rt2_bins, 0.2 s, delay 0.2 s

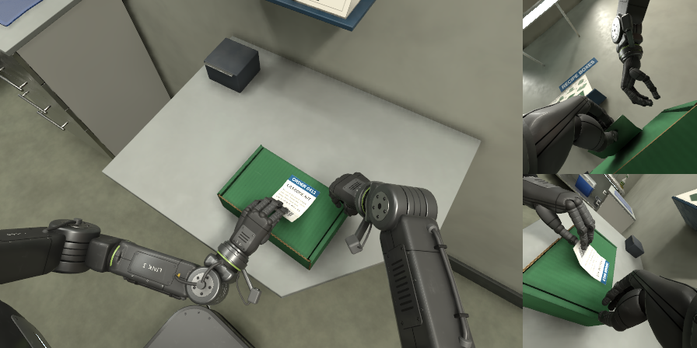R 591 -112 117, 7 -6 -100, 27 96 -4, 9, tips 13 29 105, 17 50 105, 4 50 105, -10 51 102, -23 52 92. L 504 -19 109, 86 0 -51, -51 0 -86, 0, tips 13 -38 103, 18 -47 105, 3 -46 105, -10 -47 101, -23 -44 92. Base. Camera 329 -186 751, 30 35 -89, 65 -76 -8

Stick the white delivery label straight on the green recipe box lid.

0 128 128 128 128 128 128 226 128 128 128 128 128 128 128 128 128 128 128 128 128 128 128 128 128 128 128 128 128 255 128 128 128 128 128 128 128 128 128 128 128 128 128 128 128 128 128 128
